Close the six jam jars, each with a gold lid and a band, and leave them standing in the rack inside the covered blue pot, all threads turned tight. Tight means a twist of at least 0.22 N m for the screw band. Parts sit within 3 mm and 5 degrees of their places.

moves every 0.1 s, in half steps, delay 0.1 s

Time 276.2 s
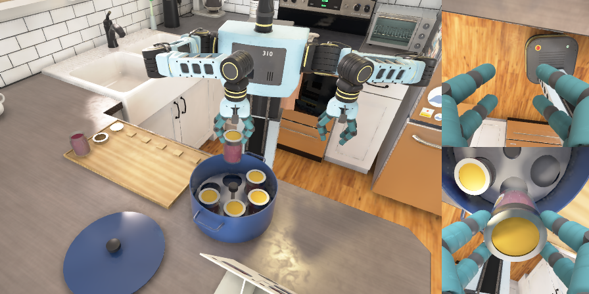C540 R511630421499600500400499501045t520470630i519531631m481532631r481468631e451591467 L589634427500600500406500534038t518527631i519473631m481473631r481527631e654595464

hold
hold
hold
hold
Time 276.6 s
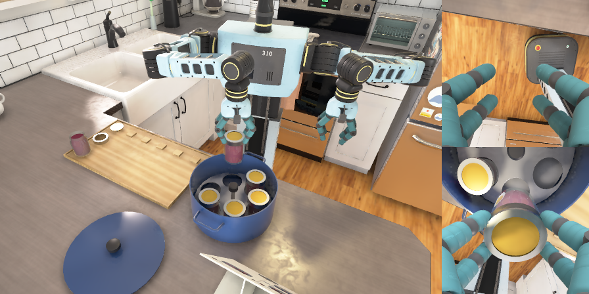C540 R511630421500600499400500500045t520470630i519531631m481532631r481468631e452591467 L589634427500600500406500534038t518527631i519473631m481473631r481527631e654595464

hold
hold
R496514503
R496536503502500500500
R496566501
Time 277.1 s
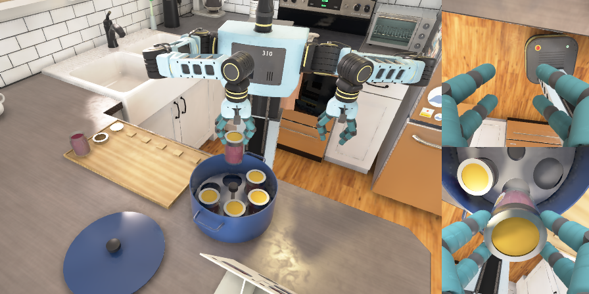C540 R511633420500600500400500500045t520470630i519531631m481532631r481468631e451592467 L589634427500600500406500534038t518527631i519473631m481473631r481527631e654595464

R496586501
R496598503
R497596505
R499580504
